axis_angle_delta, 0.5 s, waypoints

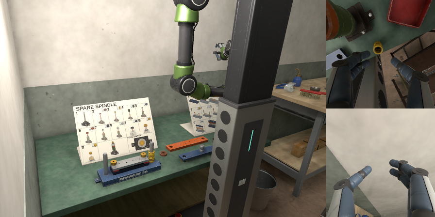R 511 -356 1281, 95 -29 4, -4 1 100, 40, tips 0 -29 145, 12 28 146, -12 28 146. L 22 -182 898, -5 -6 -100, -50 -86 7, 46, tips 0 32 145, 12 -31 147, -12 -31 147. Base. Camera -798 836 1489, 81 -46 -37, -48 -87 4

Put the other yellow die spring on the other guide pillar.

right position: 0.0 0.0 0.0; rotation: -0.66 -0.59 0.46 0.1; gripper: 4.0; thumb: 0.0 0.0 0.0; index: 0.0 0.1 0.0; middle: 0.0 0.1 0.0
left position: 0.4 0.1 -6.7; rotation: 0.72 -0.65 0.24 4.5; thumb: 0.0 0.0 0.0; index: 0.0 0.1 0.0; middle: 0.0 0.1 0.0
base: 0.0 0.0 0.0
